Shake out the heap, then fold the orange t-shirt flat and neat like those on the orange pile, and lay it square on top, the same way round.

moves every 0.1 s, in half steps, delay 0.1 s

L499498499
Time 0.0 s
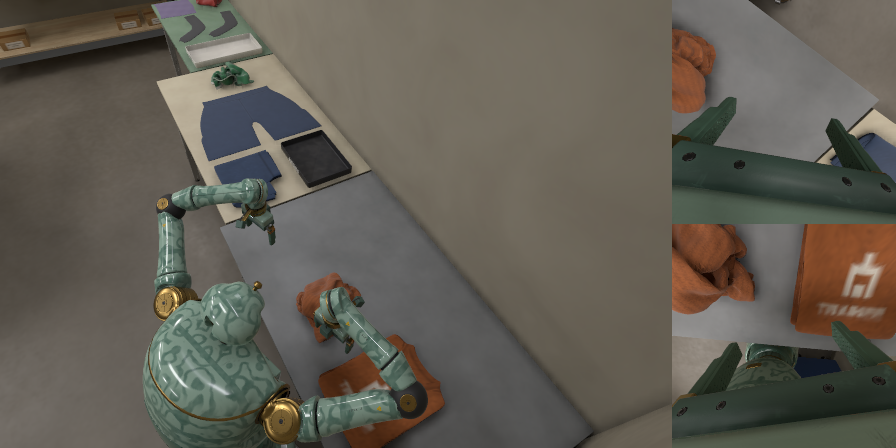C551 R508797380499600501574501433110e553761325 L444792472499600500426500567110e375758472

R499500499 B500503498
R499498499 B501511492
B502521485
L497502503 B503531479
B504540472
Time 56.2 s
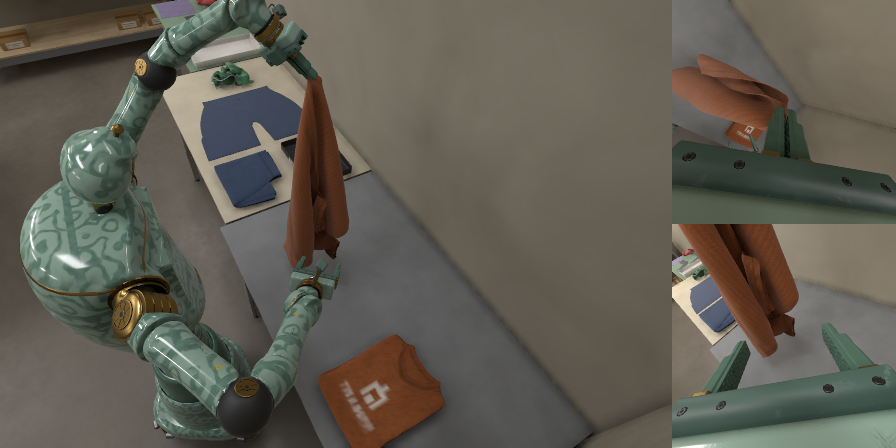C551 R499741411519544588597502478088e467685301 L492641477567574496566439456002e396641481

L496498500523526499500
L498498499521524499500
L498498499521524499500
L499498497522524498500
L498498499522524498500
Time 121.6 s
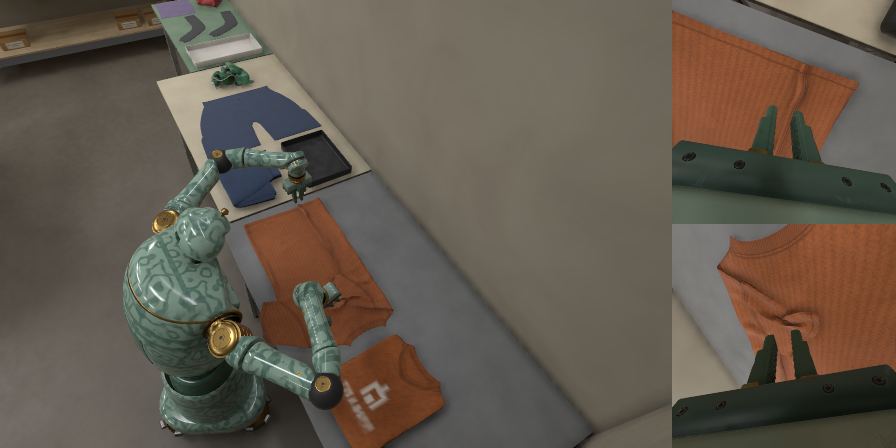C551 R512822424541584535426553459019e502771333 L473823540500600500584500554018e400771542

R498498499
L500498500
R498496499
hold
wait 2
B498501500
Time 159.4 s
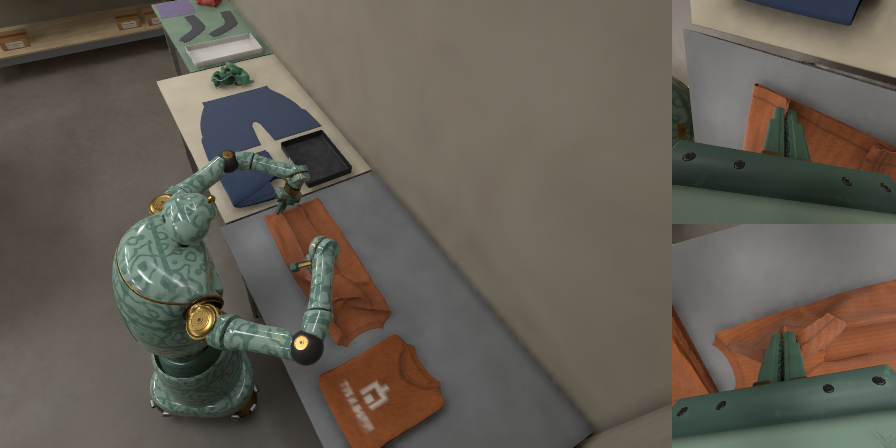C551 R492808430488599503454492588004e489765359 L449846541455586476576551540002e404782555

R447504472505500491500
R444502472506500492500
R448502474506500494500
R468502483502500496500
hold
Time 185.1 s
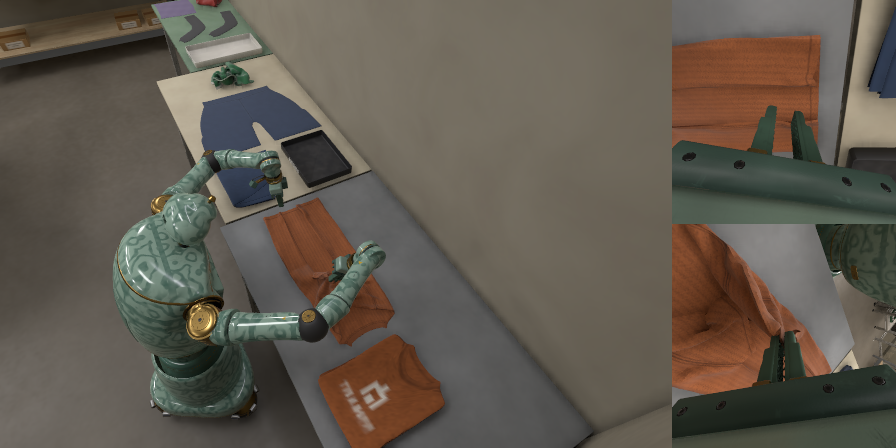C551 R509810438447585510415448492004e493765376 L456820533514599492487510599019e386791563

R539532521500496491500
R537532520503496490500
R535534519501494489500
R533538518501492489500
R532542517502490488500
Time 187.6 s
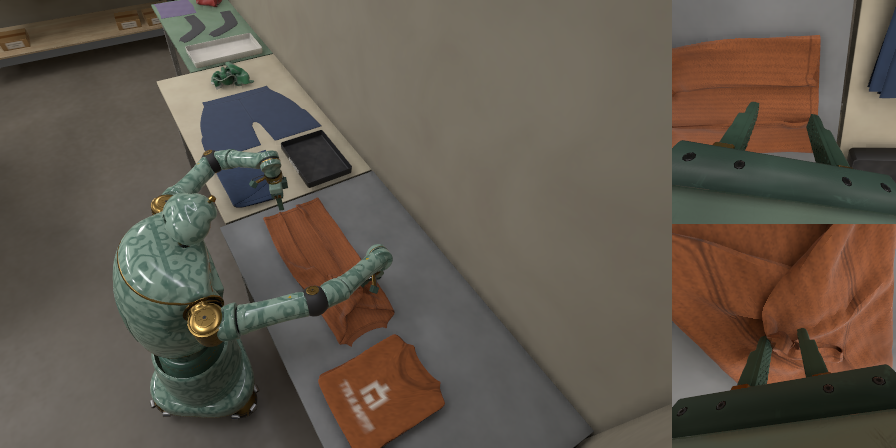C551 R533842451472596504409475467033e493781402 L456821533514599492487510599059e386791563

hold
hold
hold
R502498501 L498498499500504500500
R513494505 L498498499503516499500
R522488510 L500500500504526497500
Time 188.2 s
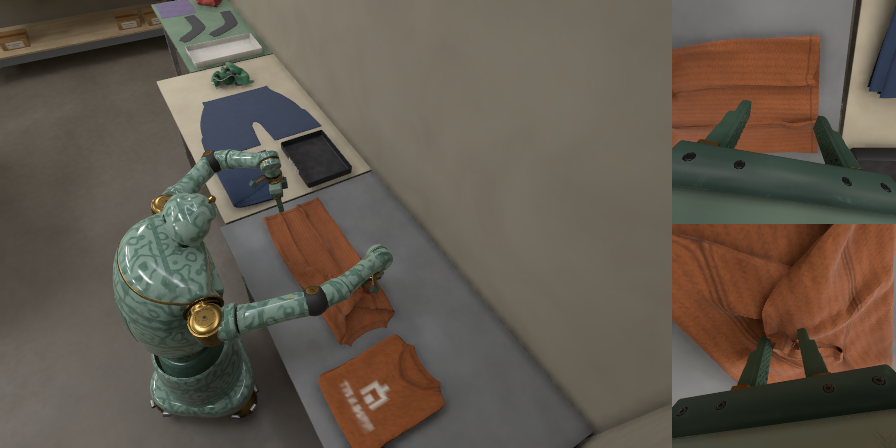C551 R533842451472596504409475467033e493781402 L456820533514599491488510599077e385791563

R519480510501502498500 L502502492505532498500
R516474509500504496500e479506548 L502502483504534500500
R514472503501508494500e490492519 L503502474504536500500
R507472504501508494500e505478487 L503506472506536501500
R508470502501508494500 L506506472506536501500
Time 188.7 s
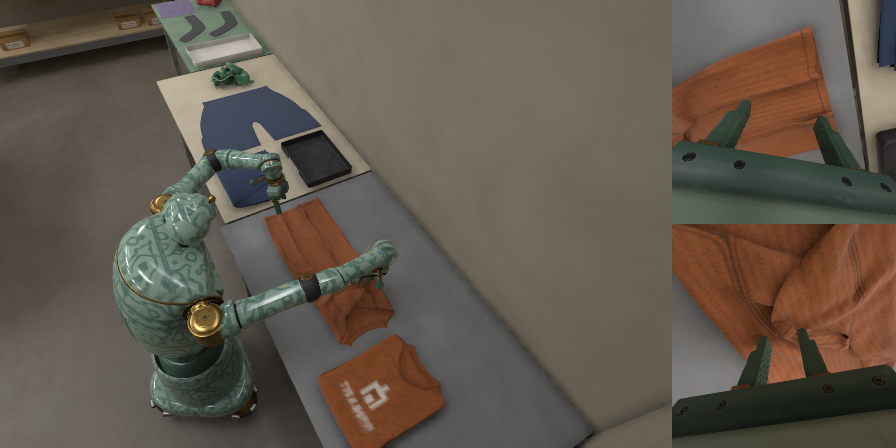C551 R538837453474597506407477470033e489782414 L456821530512599492518506598077e387789563

R508470502503510495500 L506506472506536501500
R504474505502512496500 L505506473504536500500
R501478503499514497500 L502506476504536502500
R497486505499518497500 L501506480502536501500
R497490505498520499500 L503506481503536499500
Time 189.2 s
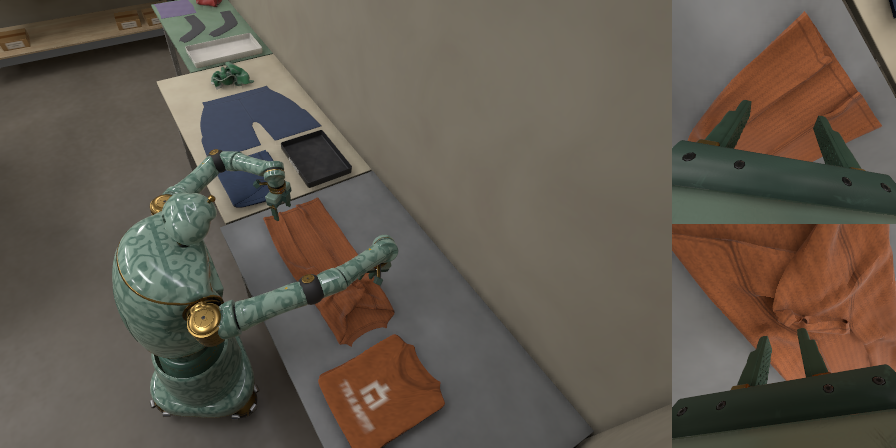C551 R540830454479597509404481480033e491777409 L458823523509599493550502586077e393788561

R495492504497522501500 L503506481503536499500
R494494506497522501500 L502508483503536499500
R494494506499522502500 L502508483503536499500
R495492504499522502500 L502508483502536501500
R495492504498522499500 L502508483502536501500
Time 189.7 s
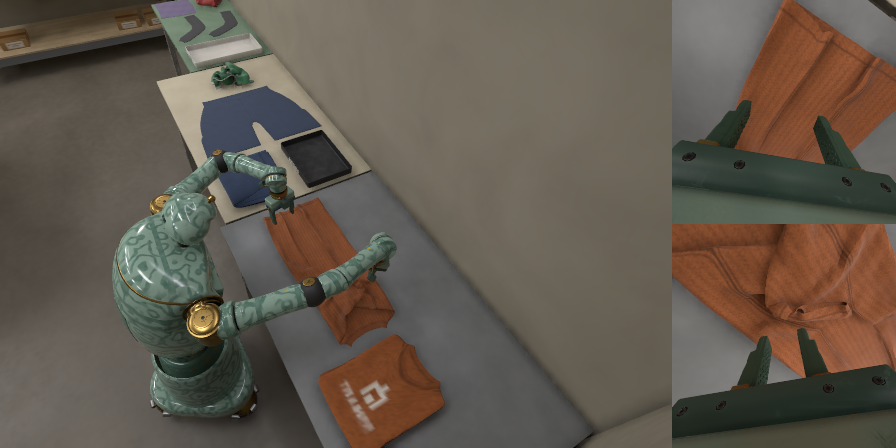C551 R539828456481597511402481500033e491775406 L459826518507600493577499563077e396787559

R494492506498522499500 L502506483501536498500
R494492506497522501500 L502506483501536498500
R497494505497520501500 L504506484503536499500
R497494505497520501500 L504508484503536499500
R495492504497522501500 L502508483503536499500
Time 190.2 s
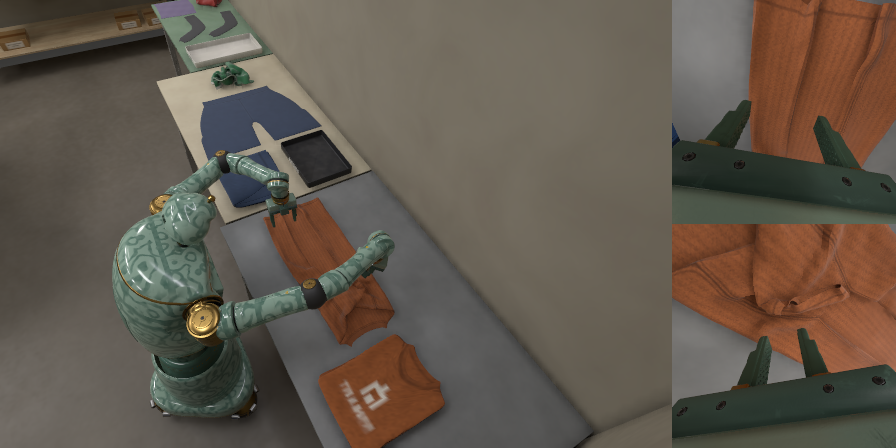C551 R538827458483598513404480521033e492773403 L460828514504600492594498533077e399786558

R494492506497522501500 L502508483503536499500
R494494506500522500500 L502508483502536501500
R494494506500522500500 L502506483502536501500
R495492504497522501500 L502506483503536499500
R495492504497522501500 L502508483503536499500
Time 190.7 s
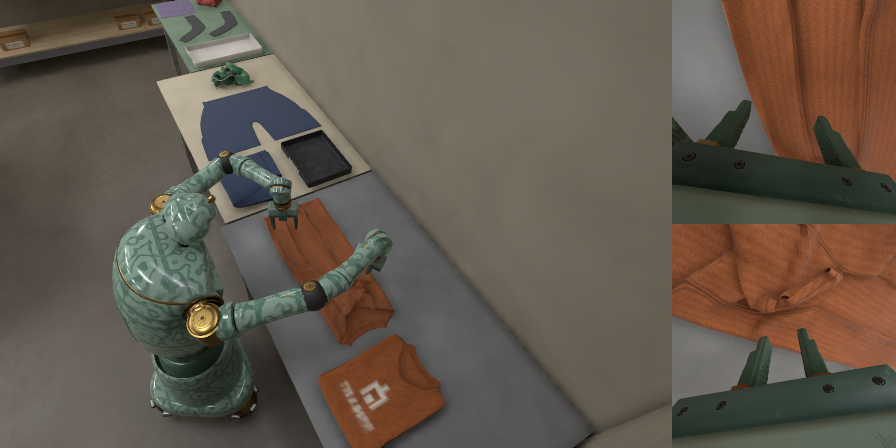C551 R537825459485598515411480541033e492772401 L461831509502600493600498498077e403784555

R494492506497520501500 L502508483503536499500
R495492504497520501500 L504508484503536499500
R494492506497522501500 L504506484503536499500
R495494504498522499500 L502506483503536499500
R495494504500522500500 L502506483503536499500
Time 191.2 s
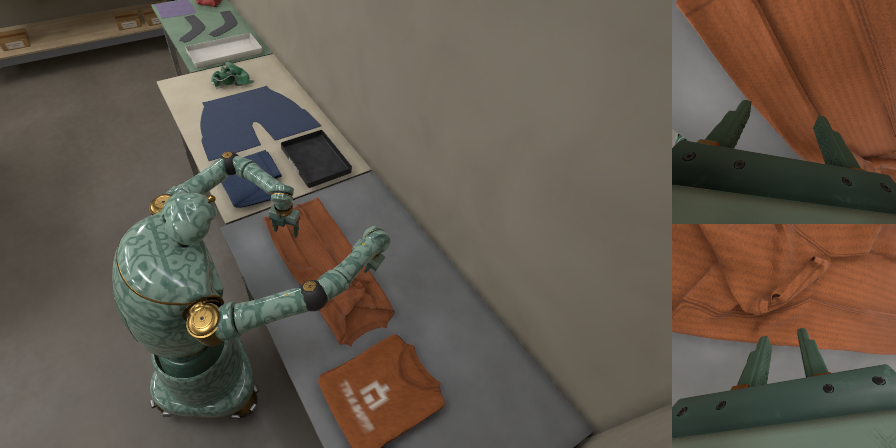C551 R536823461487598515422481559033e492771401 L462833504501600496593498464077e406783553

R495492504499522502500 L502508483502536501500
R495492504497522501500 L502508483502536501500
R494494506497522501500 L504508484503534499500
R495494504497522501500 L502508483503536499500
R497494505497520501500 L504506484503536499500
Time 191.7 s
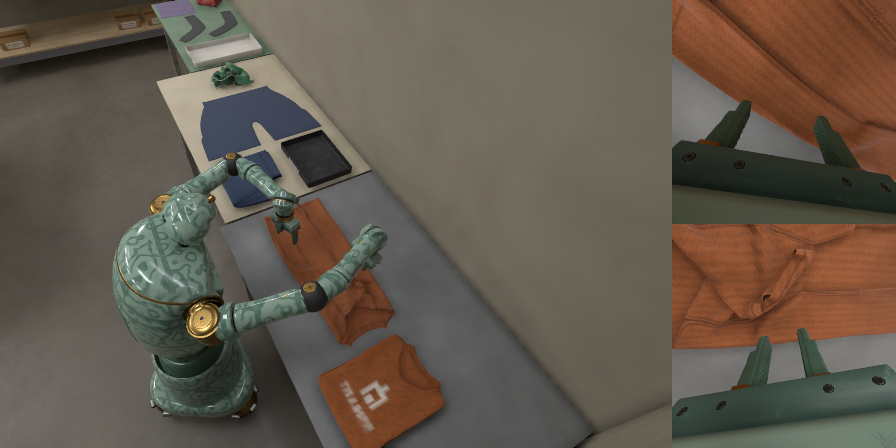C551 R535822462489598516437481575033e492770399 L463836500500600498575499434077e410782550

R497492505497520501500 L504506484501536498500
R495492504498522499500 L504508484502536501500
R495492504498520499500 L503506486502532501500
R496494503 L501502489501518498500
R497498501500504500500 L497500496500506500500
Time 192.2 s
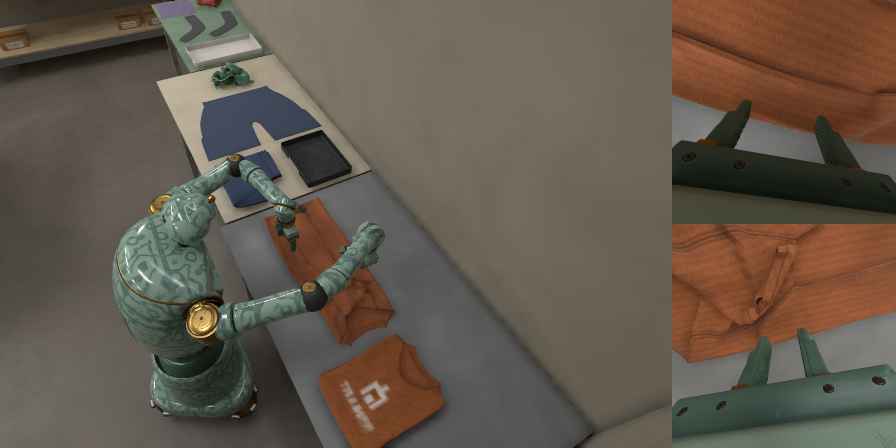C551 R534820464492598515453483587033e492769399 L464838496499600500549500413077e414780547

hold
hold
L501518498
L502538496501498498500
L503546495
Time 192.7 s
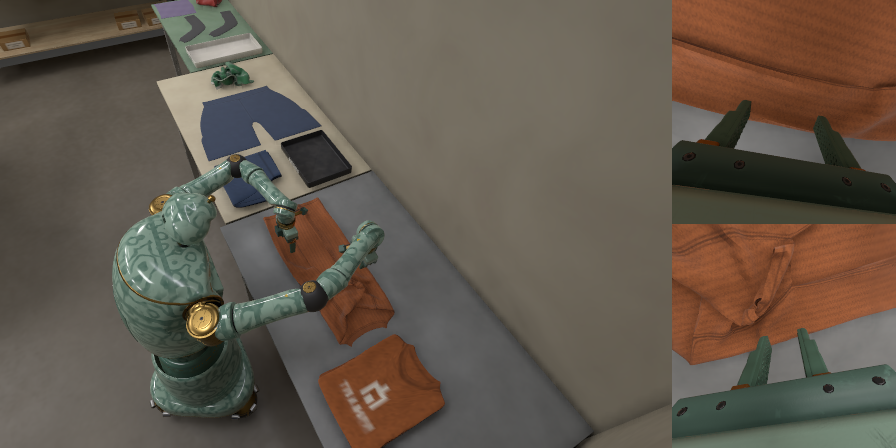C551 R534820464492598516455483587033e492769399 L464839495499600500546500411077e414781546

L503542495
L507528499
L513514505
L518504509
L519500510
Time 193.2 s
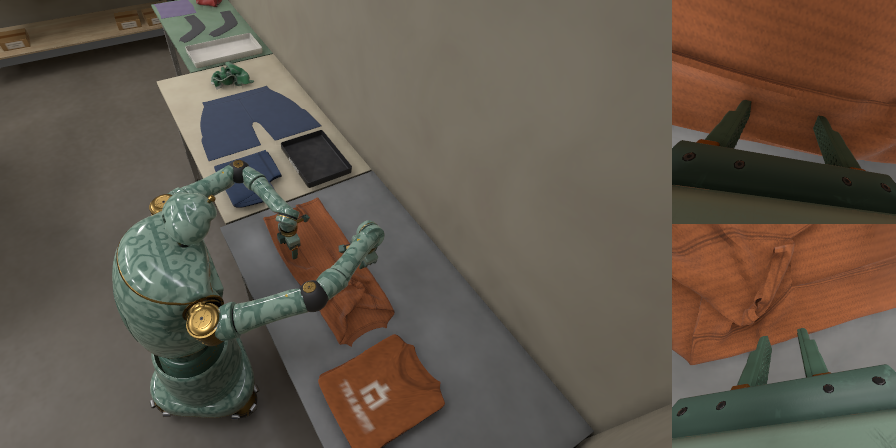C551 R534820464492598515455483587033e492769399 L467849495500600500547500412077e416787545

L519498510
L517494511
L510480510
L501464512499500497500
L484454525498500495500
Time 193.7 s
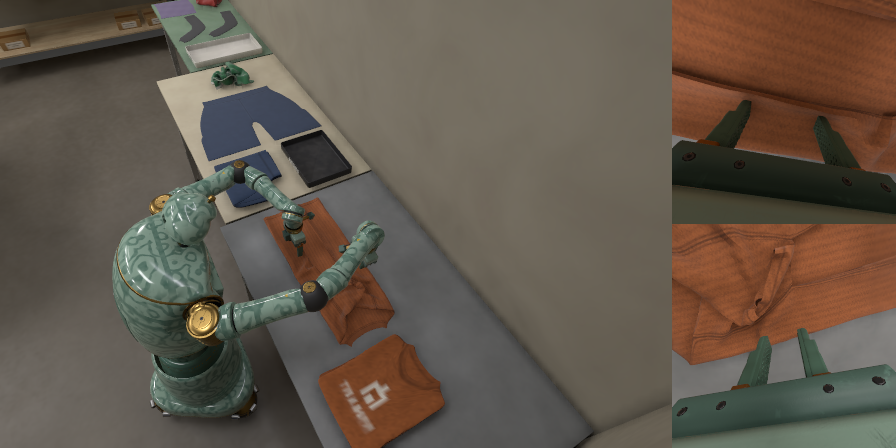C551 R534820464492598515455483587033e492769399 L471847498500600500547500412077e417785544

L471450546499500493500
L463450560498500492500
L463450564496500491500
L461450565496500491500
L462454562496500491500
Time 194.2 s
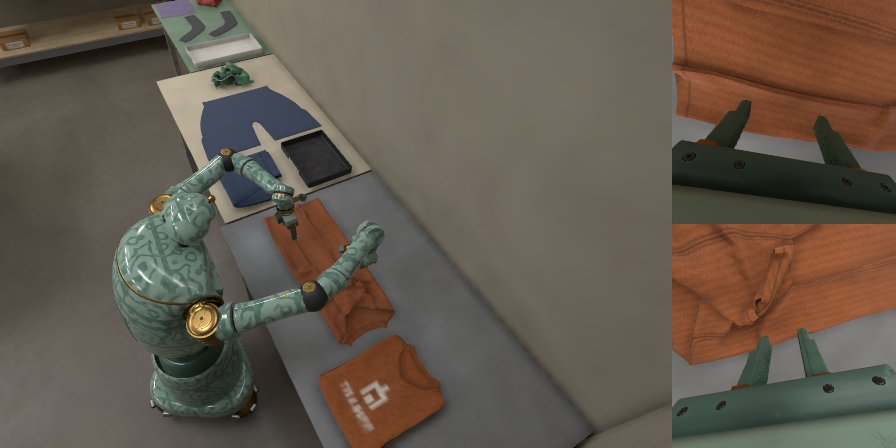C551 R534820464492598516455483587033e492769399 L464834511508600498547495412077e403779555

L475472539498500495500
L491490513
hold
hold
hold
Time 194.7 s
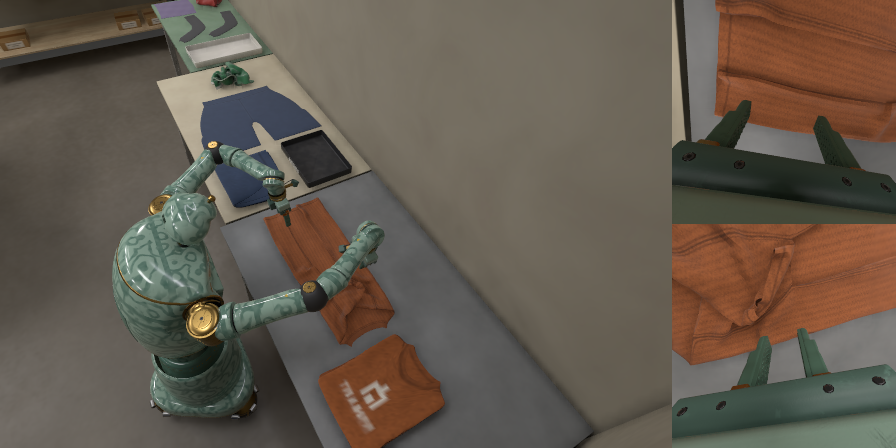C551 R534821464492598516455483587033e492769399 L459828519512599496546491412077e392777561

L499500497
L502500492 B500502501
L506498489 B501504502
L506498489 B501505503
L508500486 B500506503
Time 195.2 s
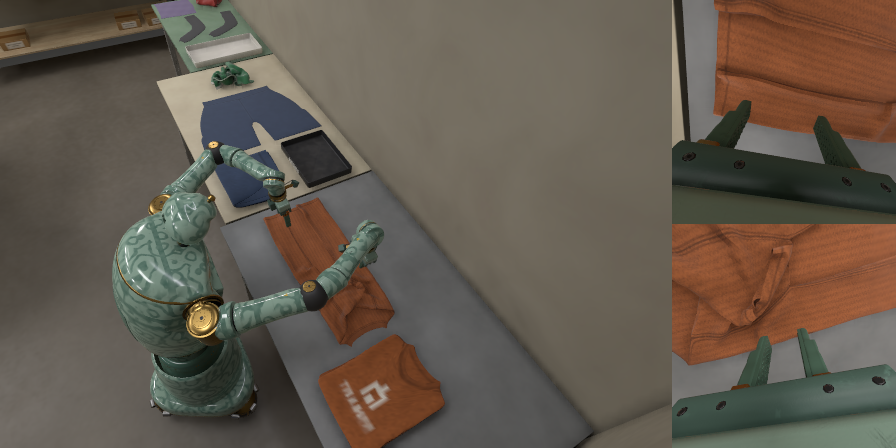C551 R534820465492598516454483587033e492769400 L460828519512599497547491412077e393777561

R498498499 L509500480500502500500 B501507504
L511498476 B501508505
L514500475500502500500 B501509505
L514498471501504498500 B501511506
L516498468 B501512506
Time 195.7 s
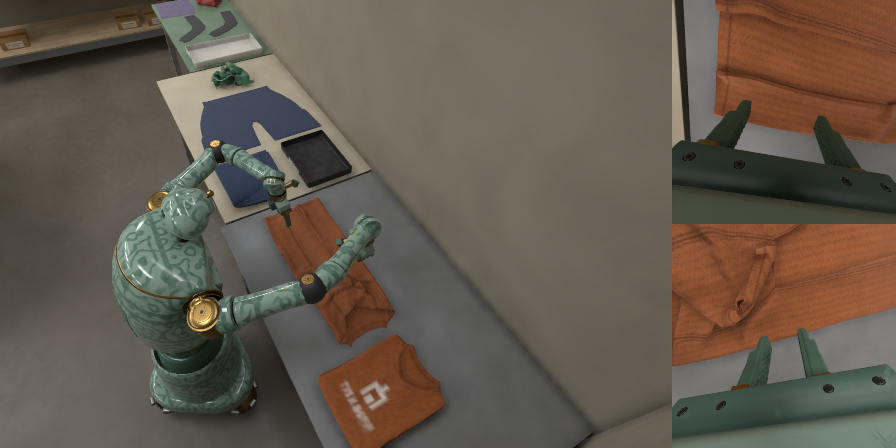C551 R531820472492598515453483586033e491769406 L460828519511599497547492412077e394777563

L516498468498502499500 B502513507
L520498465498504499500 B502513508
L522500462500504500500 B502514508
L520498458 B501515508
L519498460500504500500 B501515508
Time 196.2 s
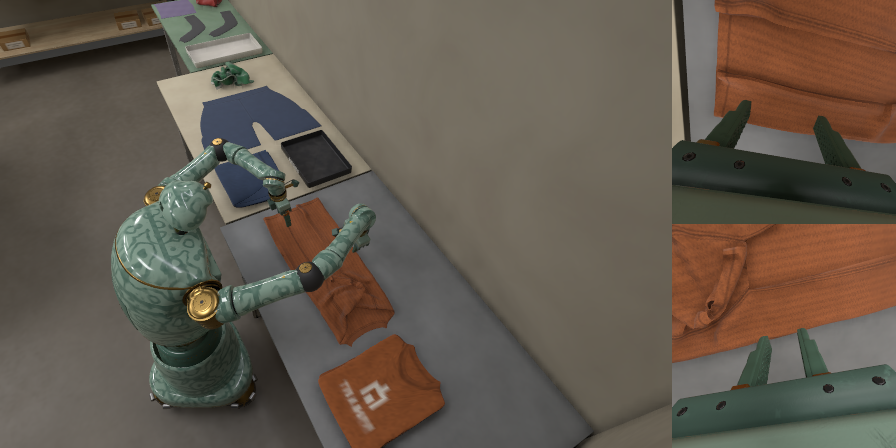C551 R527820483491598515450483585033e489769417 L460828519512599496547491412077e396777565

L520498459 B502516509
L523500458501504498500 B502516509
L524500458501504498500 B502516509
L523498456 B502517509
L524498456498504499500 B502517509
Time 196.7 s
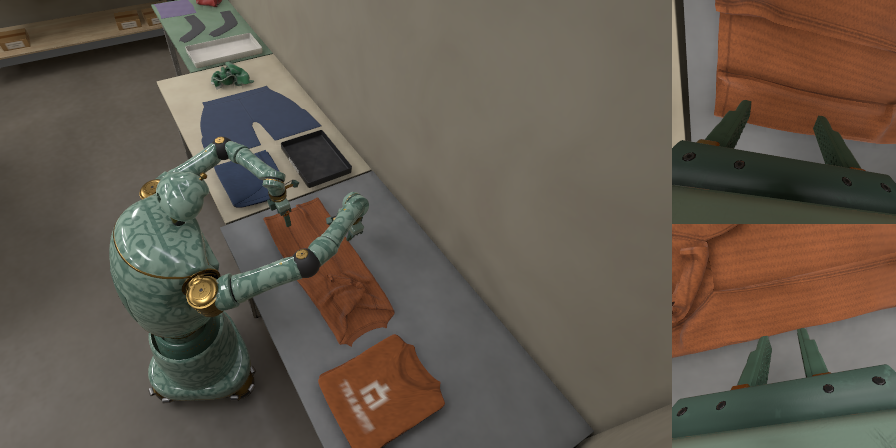C551 R522820497491598515448483583033e485769429 L460828519512599497547492412077e398776567

L521498457 B502516509
L520498458500504500500 B502516509
L521498459501504498500 B502516509
L520498460 B501515508
L522498462500504500500 B501515508
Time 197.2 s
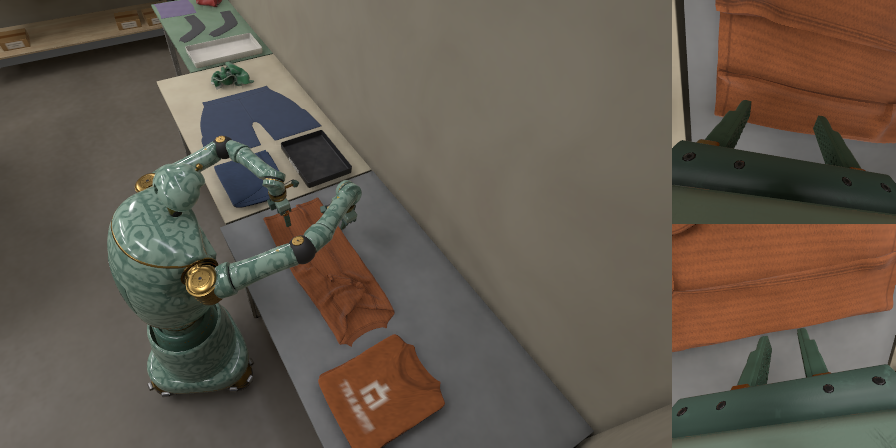C551 R516820511490598514445483582033e482769442 L459828519512599497547491412077e398776568

L519498462 B502514508
L517500466 B502513507
L518500468498502499500 B501512507
L515498469500504497500 B501511506
L513498472 B501510506
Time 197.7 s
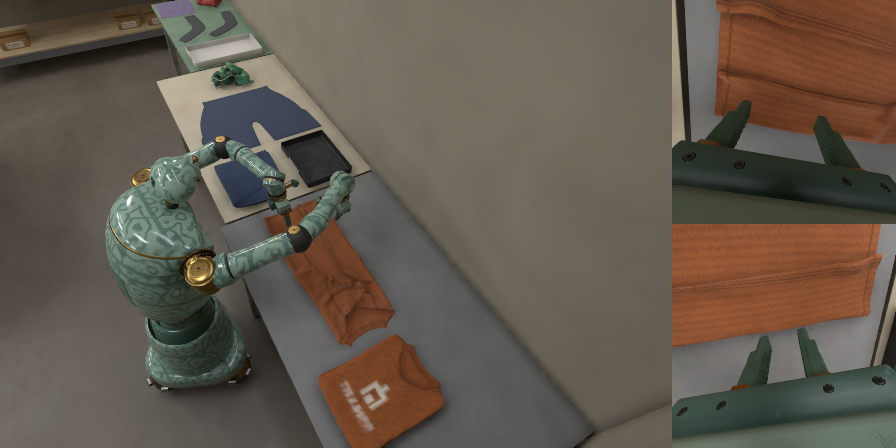C551 R510820522490598514442483580033e478769452 L460828520511599496547491412077e398776568

L512500477500502500500 B501509505
L510500480 B501508504
L507498480500502500500 B501507504
L507498485 B501506503
L506498489 B501504502
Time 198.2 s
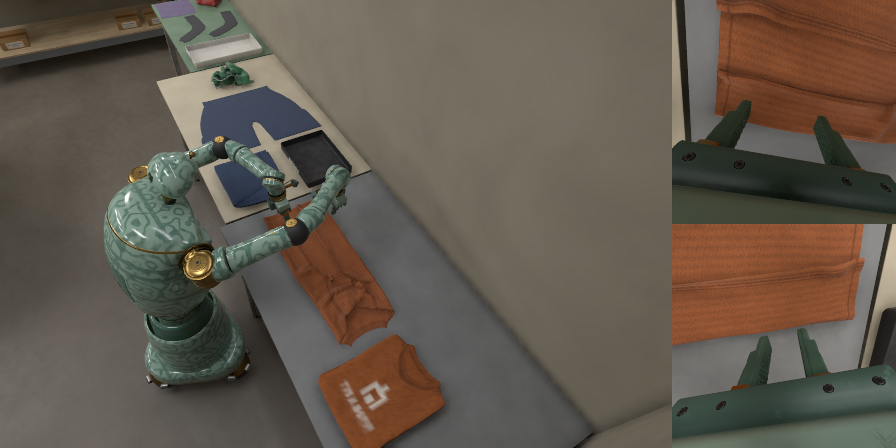C551 R507820529490598514441483579033e476769459 L459828520512599496547491412077e397776568

L503498492 B500503501
hold
hold
hold
R496502505498502499514 L496500502500500500470
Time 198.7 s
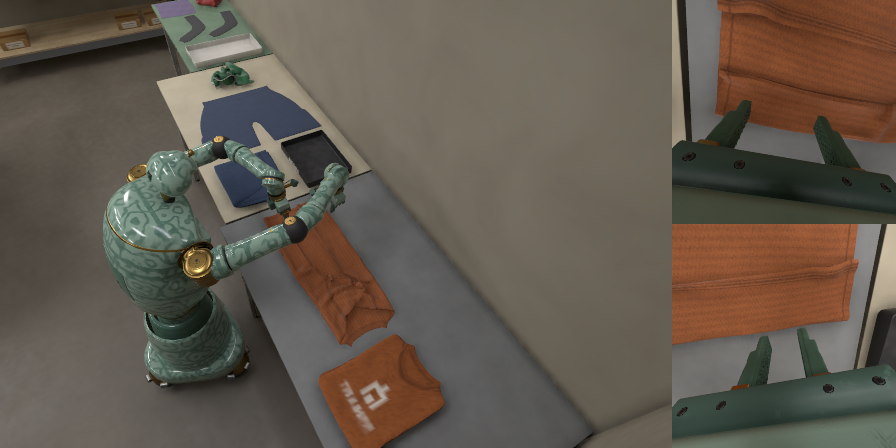C551 R505820531490598514441483579033e475769460 L459828520512599496547491412077e397776568

R477514530495506491500 L481508518502500497500
R458528558490512480500 L465516536505500491500
R451534570487514475500 L459518544506500489500
R451536570487514475500 L459520544505500491500
R454540566487514477500 L461526541506500492500
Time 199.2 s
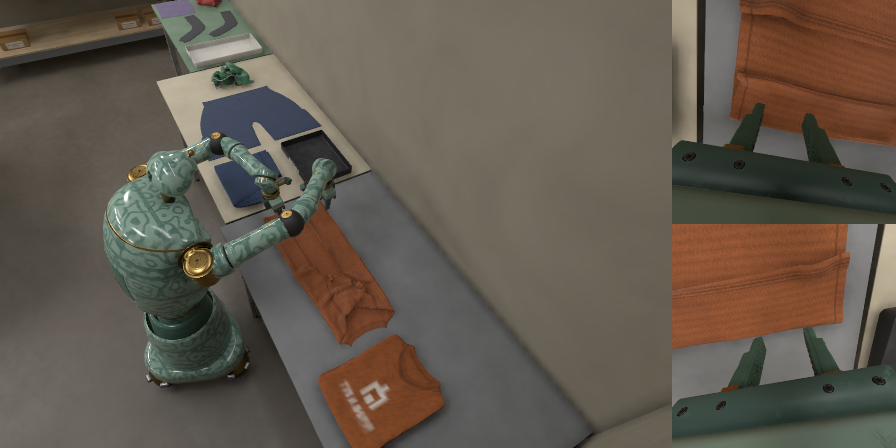C551 R498826542502600507446495584047e471770470 L453831526517598499547491412047e391777576

R457548563490512480500 L461530541505500494500
R458556561495508486500 L467538540502500497500
R462560552 L473544535501500498500
R477538530 L483530519
R493512509
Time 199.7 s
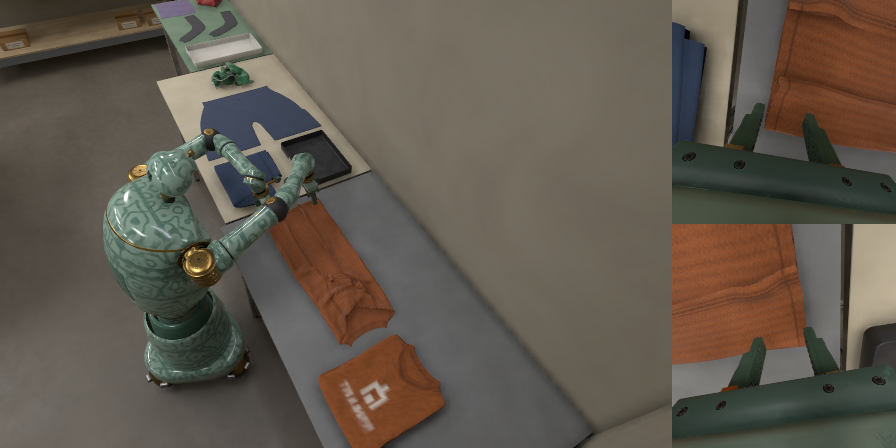C551 R487840559516599499454509588047e455779490 L444841537523597502546491412047e381783587

hold
hold
L500500500
R498504499 L500504500
R498508499 L500508497
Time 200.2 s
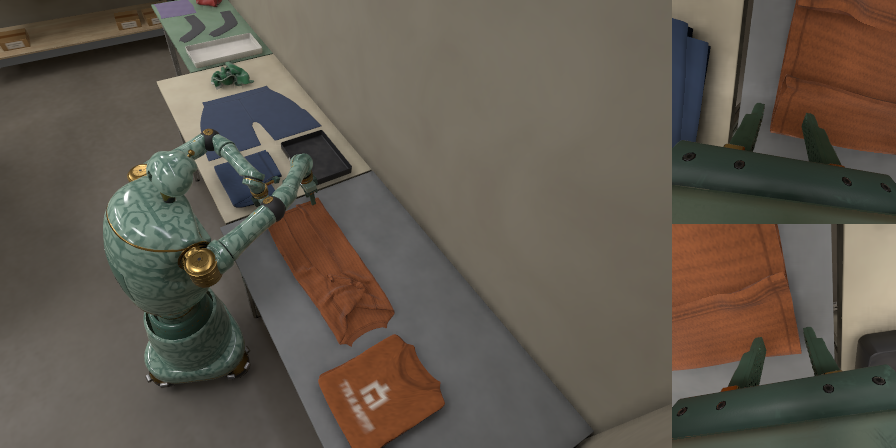C551 R486842560517599499454509588047e454781492 L443842538523597502546491412047e380783588

R500510500 L500510497
R499508502500498500500 L501510498
R497508500 L501508498500498500500
R497510500 L500508497
R500510500 L498510499
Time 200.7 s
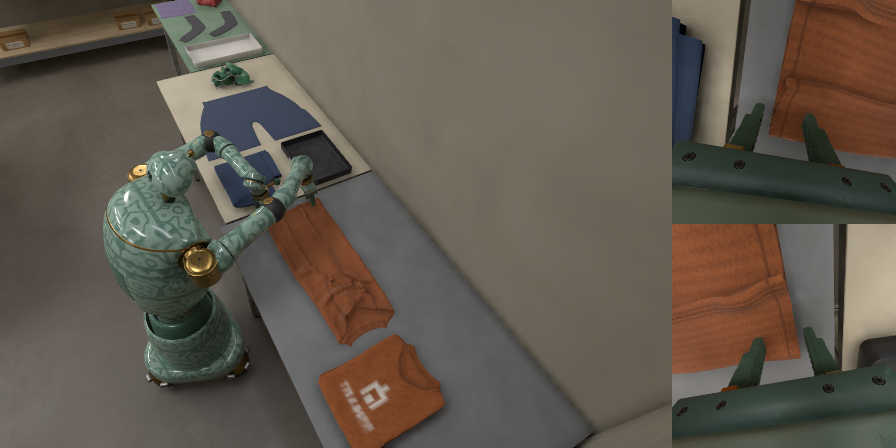C551 R485845560516599499453509588047e453782492 L443845537522597502547491412047e381785587

R500510500 L498510499
R497510500 L500510497
R497510500 L500510497
R500508500 L500510500
R500508500 L500508500
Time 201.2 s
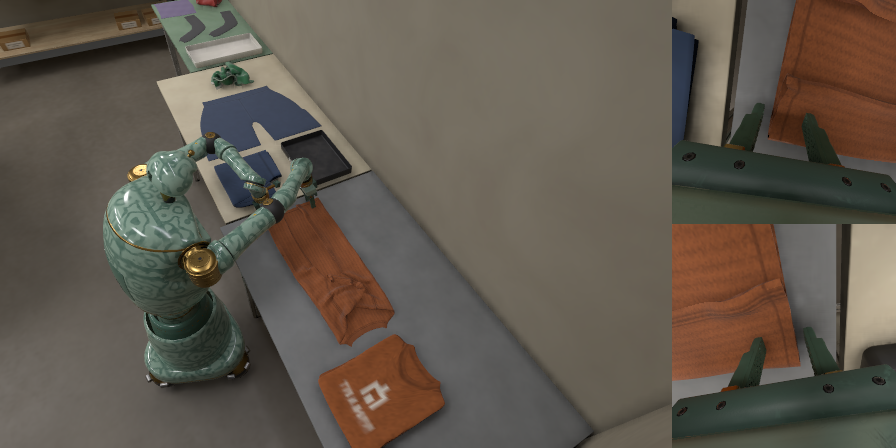C551 R485848560516599499453509588047e453785493 L443848537522597502547491412047e381787587

R498510499 L498508499
R498510499 L498510499
R498498499 L500496500
hold
hold
